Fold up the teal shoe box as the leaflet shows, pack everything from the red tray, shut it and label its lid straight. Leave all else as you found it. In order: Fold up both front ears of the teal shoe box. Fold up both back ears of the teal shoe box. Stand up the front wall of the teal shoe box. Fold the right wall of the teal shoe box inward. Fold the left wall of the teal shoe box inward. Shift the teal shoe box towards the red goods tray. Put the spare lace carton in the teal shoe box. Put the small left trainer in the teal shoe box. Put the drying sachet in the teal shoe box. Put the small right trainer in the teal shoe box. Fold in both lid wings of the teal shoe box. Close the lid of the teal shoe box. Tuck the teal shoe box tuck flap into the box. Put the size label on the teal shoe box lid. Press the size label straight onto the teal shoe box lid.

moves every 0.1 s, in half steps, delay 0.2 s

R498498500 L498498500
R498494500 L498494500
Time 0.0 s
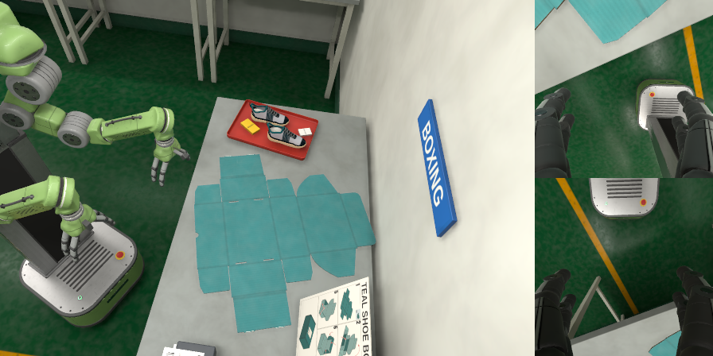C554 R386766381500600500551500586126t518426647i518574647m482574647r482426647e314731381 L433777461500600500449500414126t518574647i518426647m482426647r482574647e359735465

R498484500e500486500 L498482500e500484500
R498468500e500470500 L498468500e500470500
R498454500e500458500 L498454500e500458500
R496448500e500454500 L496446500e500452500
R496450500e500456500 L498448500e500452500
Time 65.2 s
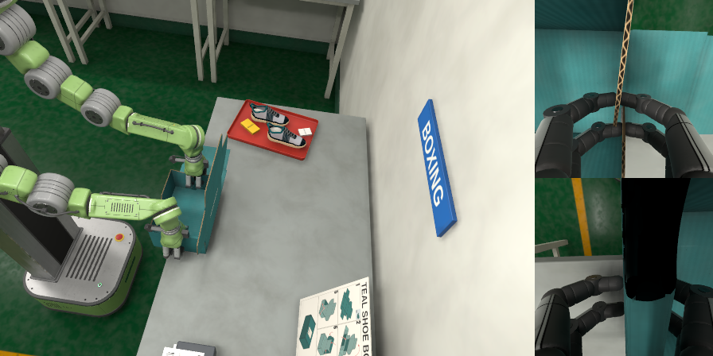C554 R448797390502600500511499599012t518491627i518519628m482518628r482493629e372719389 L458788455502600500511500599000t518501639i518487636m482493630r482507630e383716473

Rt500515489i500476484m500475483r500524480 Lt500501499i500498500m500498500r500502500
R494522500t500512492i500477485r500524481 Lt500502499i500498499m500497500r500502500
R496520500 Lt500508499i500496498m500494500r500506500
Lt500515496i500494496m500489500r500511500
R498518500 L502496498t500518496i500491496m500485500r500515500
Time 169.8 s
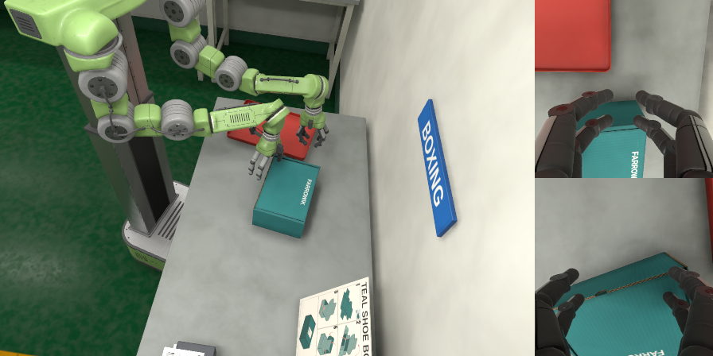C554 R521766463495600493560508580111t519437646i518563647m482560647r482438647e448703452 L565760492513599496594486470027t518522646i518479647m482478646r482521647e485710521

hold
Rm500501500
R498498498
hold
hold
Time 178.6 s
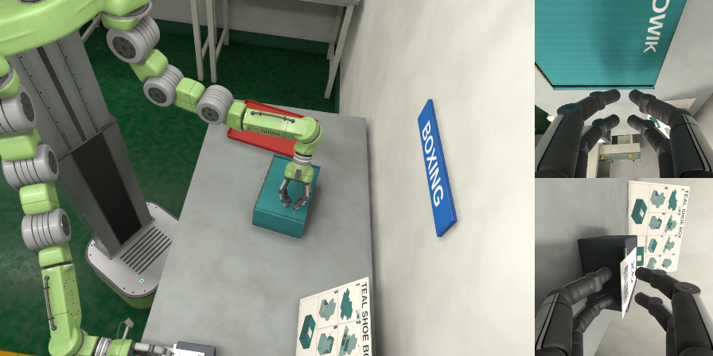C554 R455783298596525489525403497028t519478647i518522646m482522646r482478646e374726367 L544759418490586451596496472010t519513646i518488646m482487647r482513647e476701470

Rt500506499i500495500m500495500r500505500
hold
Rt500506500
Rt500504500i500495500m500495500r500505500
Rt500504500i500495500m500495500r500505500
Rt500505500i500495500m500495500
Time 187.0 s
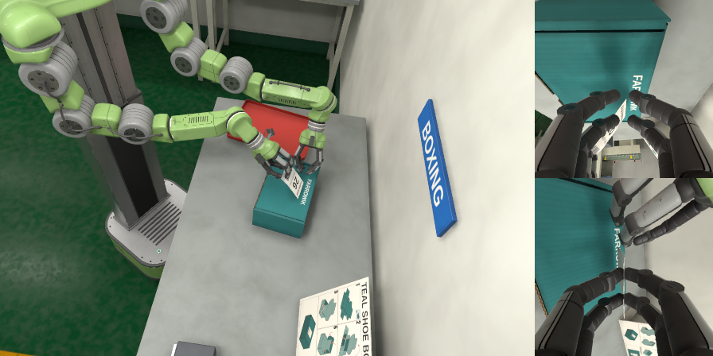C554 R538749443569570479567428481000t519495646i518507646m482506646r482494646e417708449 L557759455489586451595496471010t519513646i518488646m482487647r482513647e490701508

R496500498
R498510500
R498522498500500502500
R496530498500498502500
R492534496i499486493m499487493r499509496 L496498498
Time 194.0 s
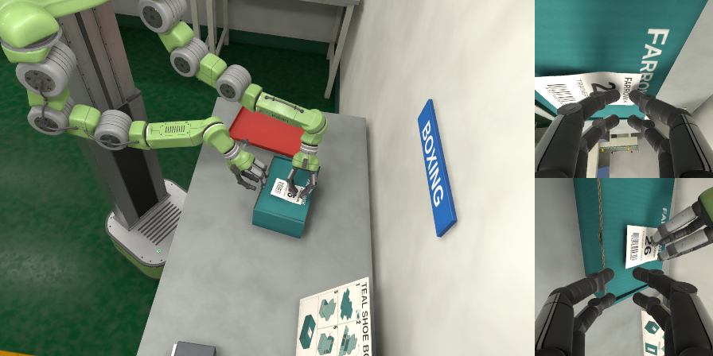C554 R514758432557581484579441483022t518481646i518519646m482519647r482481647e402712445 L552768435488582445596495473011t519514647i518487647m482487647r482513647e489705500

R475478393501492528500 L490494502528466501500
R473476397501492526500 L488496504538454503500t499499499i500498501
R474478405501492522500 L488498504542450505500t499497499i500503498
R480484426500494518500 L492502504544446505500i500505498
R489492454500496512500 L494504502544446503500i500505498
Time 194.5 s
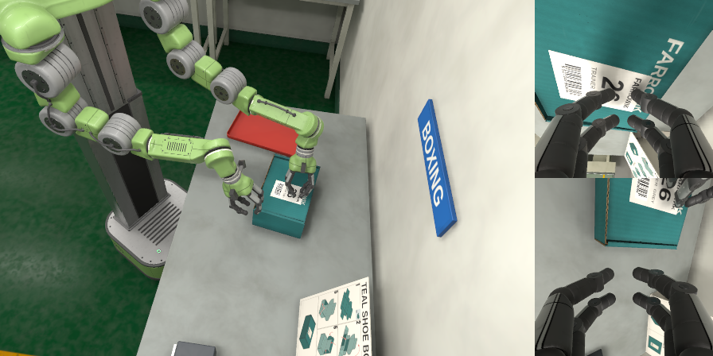C554 R508753404538592490592461490022t518481646i518519646m482519647r482481647e411703434 L550768436499594467600502503017t519515647i518482649m482487647r482513647e483703496

R495496478 L494508502540452503500i500503499
L496510502534460503500
Re502498500 L496514504520474501500e517484468
L496516504508490500500
L494514504
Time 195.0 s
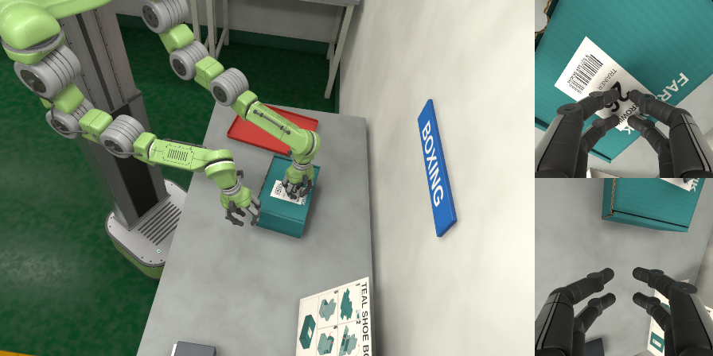C554 R507752397533594491594466491022t518481646i518519646m482519647r482481647e414701431 L550770437503600499591498540011t518513647i518486647m482487647r482513647e486695485

hold
L496504504
L492496506
L480492509e482516510
L464490513e472528517
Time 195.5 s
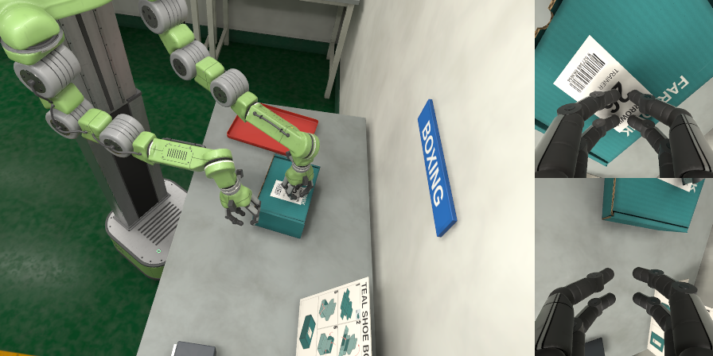C554 R507752398533594491594466491022t518481646i518519646m482519647r482481647e414701431 L550770437504600500591497541010t518513647i518487647m482487646r482513646e487695484

L458496513e470526517
Re506504498 L464506511
L480516505
L492518502
L498514500
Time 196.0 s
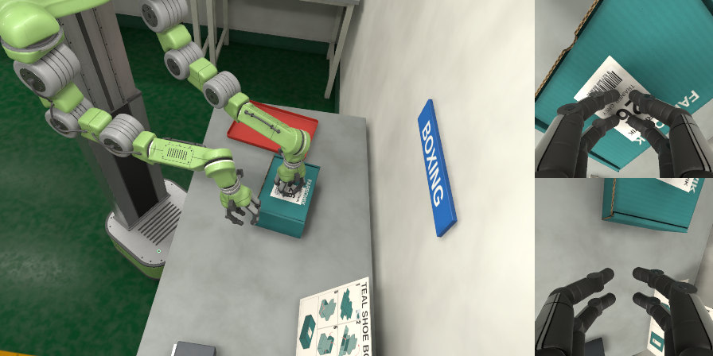C554 R507752398533594491594466491022t518481646i518519646m482519647r482481647e414701431 L542771440504600499591497541010t518513647i518487647m482487646r482513646e479702488

L498512500
L498504500
L496494500
L482490504
L466490511
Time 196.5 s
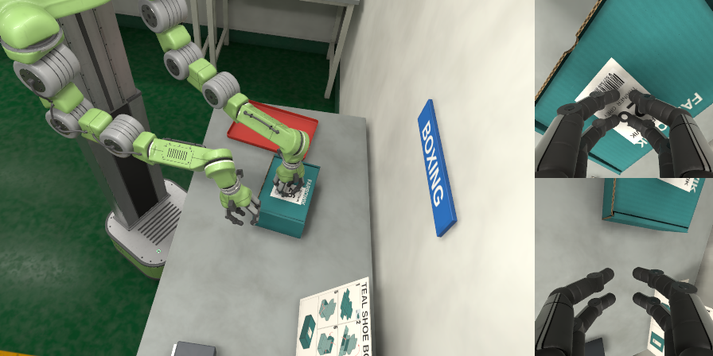C554 R507752398533594491594466491022t518481646i518519646m482519647r482481647e414701431 L542771440503600500591497541010t518513647i518487647m482487646r482513646e479702488

L458498513
L464506511
L478514507
L494516502
L500514500
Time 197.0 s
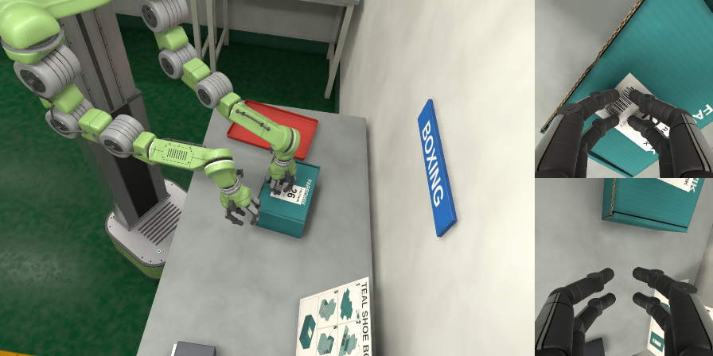C554 R507752398533594491594466491022t518481646i518519646m482519647r482481647e414701431 L534771442504600499591497541010t518513647i518487647m482487647r482513646e473706492

hold
hold
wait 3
R502500502
Lr500501501
hold
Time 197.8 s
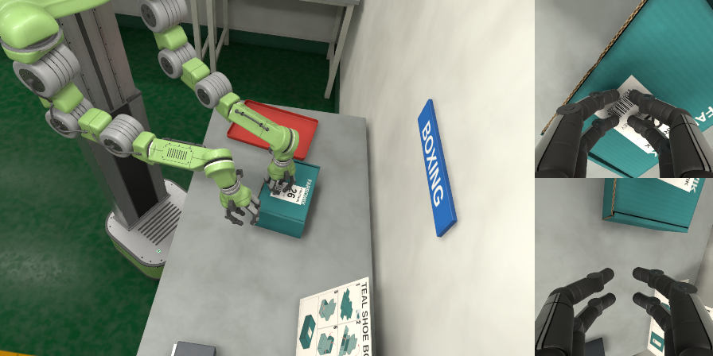C554 R507752398533594491594466491022t518481646i518519646m482519647r482481647e414701431 L534771442504600499591497541010t518513647i518487647m482487646r482513646e473706492

hold
Rt500494500i500506500m500506500r500494500 L498500500t500507500i500494500m500494501r500508501
Rt500489500i500512500m500511500r500489500 L498486502t500515500i500487500m500487501r500515501
Rt500487500i500514500m500513500r500487500 L500464506t500519500i500482500m500479500r500523500
Ri500510500 L502444518t500515500i500484500
L503442548t500508500i500490500m500490499r500509499
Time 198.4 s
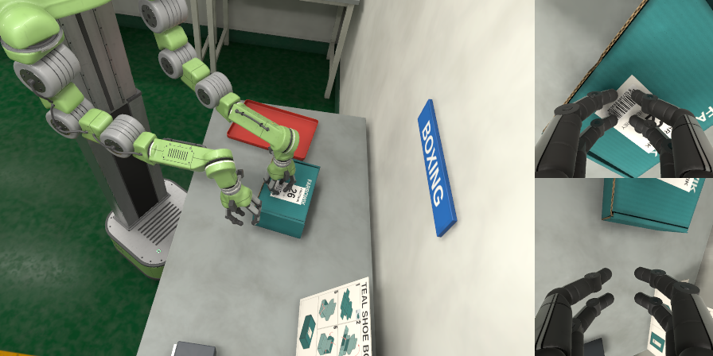C554 R507752398533594491594466491032t518476647i518523646m482523647r482477647e414701431 L534770442503600500591497541021t518519647i518482647m482482647r482518647e473705492

L508450578t500502500m500497500
L512456592r500499500
L516458594
L516460588
L514464580
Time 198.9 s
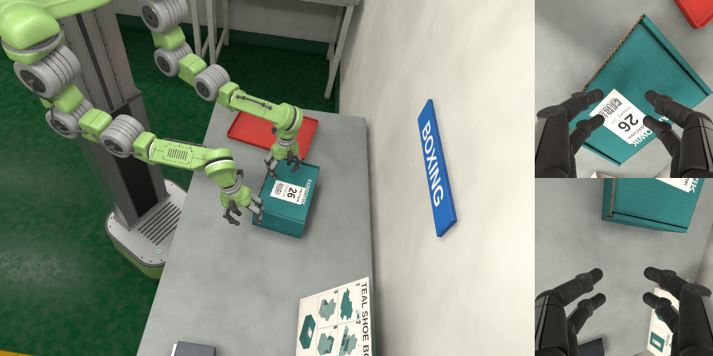C554 R507752398533594491594466491050t518467647i518533647m482533647r482467647e414701431 L536757456504600499591497541050t518533647i518467647m482467647r482534646e470703500

L510472560
L505480538
L500490516
hold
hold
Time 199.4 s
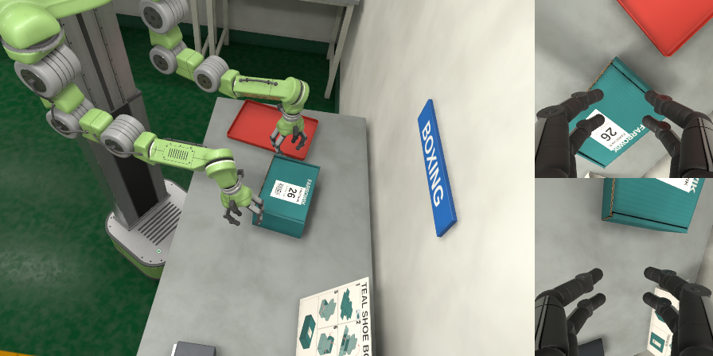C554 R507752398533594491594466491050t518467647i518533647m482533647r482467647e414701431 L540749474503600499591497541050t518533647i518467647m482467647r482533647e469701508

L498498500
hold
hold
R494498500
R494496502 L496498502
hold
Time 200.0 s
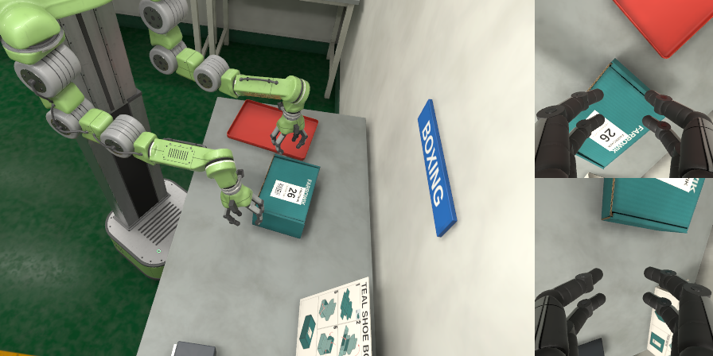C554 R507752398533594491594466491050t518467647i518533647m482533647r482467647e414701431 L540749474503600500591497541050t518533647i518467647m482467647r482533647e469701507

hold
R496500500 L498498500
hold
hold
hold
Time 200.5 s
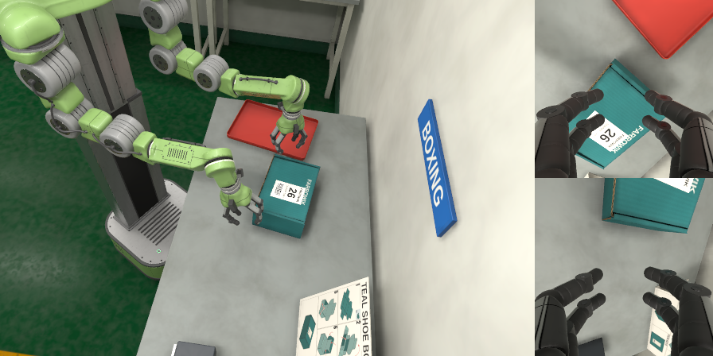C554 R507752398533594491594466491050t518467647i518533647m482533647r482467647e414701431 L540749475503600500591497541050t518533647i518467647m482467647r482533647e469701508

hold
hold
hold
hold
hold
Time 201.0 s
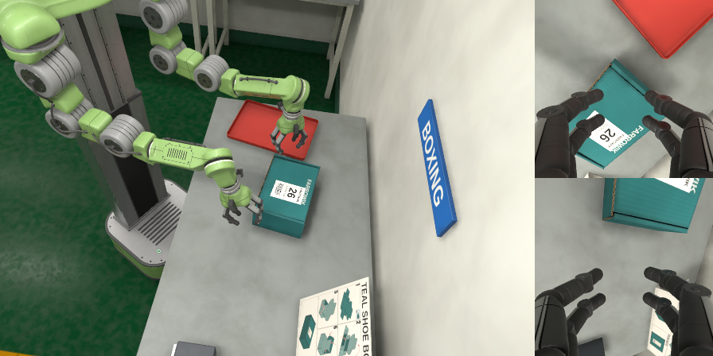C554 R507752398533594491594466491050t518467647i518533647m482533647r482467647e414701431 L540749475503600500591497541050t518533647i518467647m482467647r482533647e469701508

done
